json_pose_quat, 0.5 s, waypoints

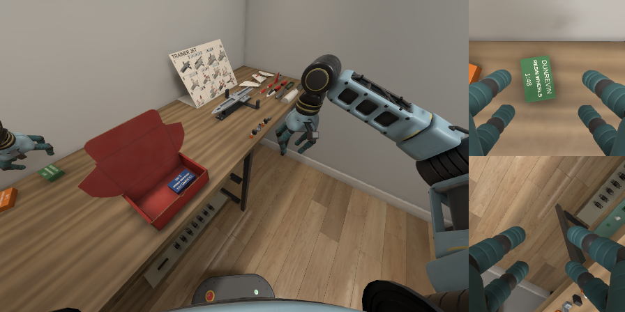R 482 -214 984, 1 2 -100, 6 100 2, 35, tips 18 -26 131, 19 26 131, -19 26 131, -19 -26 131. L 533 661 944, 37 43 -83, 76 -65 0, 61, tips 19 38 131, 19 -39 131, -19 -39 131, -19 39 131. Base. Head -4 48. Camera 132 -4 1341, 66 -5 -75, -7 -100 0
{"right": {"position": [0.482, -0.214, 0.984], "rotation": [0.006, 0.032, 0.999, 0.009], "gripper": 0.035, "thumb": [0.018, -0.026, 0.131], "index": [0.019, 0.026, 0.131], "middle": [-0.019, 0.026, 0.131], "ring": [-0.019, -0.026, 0.131]}, "left": {"position": [0.533, 0.661, 0.944], "rotation": [0.122, -0.868, -0.400, -0.268], "gripper": 0.061, "thumb": [0.019, 0.038, 0.131], "index": [0.019, -0.039, 0.131], "middle": [-0.019, -0.039, 0.131], "ring": [-0.019, 0.039, 0.131]}, "base": [0.000, 0.000, 0.000], "head": [-0.067, 0.839]}

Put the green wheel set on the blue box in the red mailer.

{"right": {"thumb": [0.018, -0.027, 0.131], "ring": [-0.019, -0.025, 0.131]}, "left": {"position": [0.532, 0.675, 0.941], "rotation": [0.133, -0.856, -0.421, -0.268], "gripper": 0.062, "thumb": [0.019, 0.039, 0.131]}}
